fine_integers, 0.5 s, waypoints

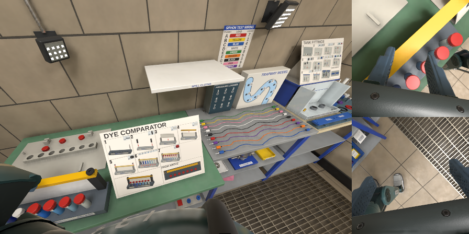R 201 -369 863, 33 1 -94, -2 -100 -1, 110. L 165 535 1001, 47 -26 -85, -46 -89 2, 46. Base. Head 15 40. Camera 111 22 1438, 74 20 -64, 26 -97 0
20099,-36852,86344,-30879,299,-5243,11000,16455,53508,100097,28043,-6713,8022,4587,0,0,0,2622,7002

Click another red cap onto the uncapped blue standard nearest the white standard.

20081,-36847,86363,-30878,296,-5238,11000,26611,54410,103487,28046,-6719,8007,4587,-4,6,1,2617,7011
